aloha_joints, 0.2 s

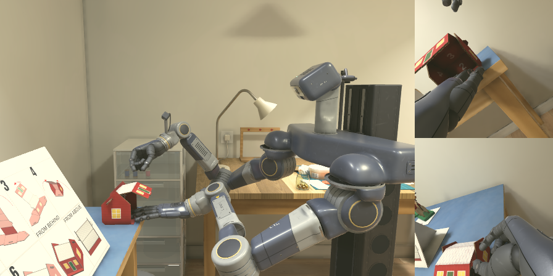R joints 56 68 -37 92 77 -79 60, 565 -253 959, 23 82 -53, 94 -32 -9, 7, tips 15 30 125, 16 63 126, 6 43 74, -9 40 66, -21 39 59. L joints -9 66 -78 88 2 -86 77, 515 -161 763, 46 -9 -88, -87 18 -47, 30, tips 55 -104 74, 27 -144 96, 4 -153 102, -18 -144 98, -40 -123 85. Torso joints 340. Base. Camera 563 859 1231, -20 -97 -15, -98 21 0
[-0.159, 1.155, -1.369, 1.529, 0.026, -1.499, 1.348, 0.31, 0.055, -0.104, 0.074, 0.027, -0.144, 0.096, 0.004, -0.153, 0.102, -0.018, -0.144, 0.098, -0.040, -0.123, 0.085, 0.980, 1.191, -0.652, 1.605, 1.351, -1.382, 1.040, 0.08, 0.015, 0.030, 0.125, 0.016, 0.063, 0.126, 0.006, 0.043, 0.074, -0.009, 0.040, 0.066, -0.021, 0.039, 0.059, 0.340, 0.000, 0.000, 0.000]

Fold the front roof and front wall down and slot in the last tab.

[-0.167, 1.177, -1.329, 1.534, 0.078, -1.523, 1.316, 0.25, 0.054, -0.104, 0.074, 0.026, -0.141, 0.099, 0.005, -0.145, 0.110, -0.017, -0.135, 0.106, -0.040, -0.123, 0.085, 0.956, 1.302, -0.654, 1.551, 1.352, -1.432, 0.959, 0.11, 0.015, 0.028, 0.125, 0.016, 0.065, 0.126, 0.006, 0.043, 0.074, -0.009, 0.040, 0.066, -0.021, 0.039, 0.059, 0.340, 0.000, 0.000, 0.000]
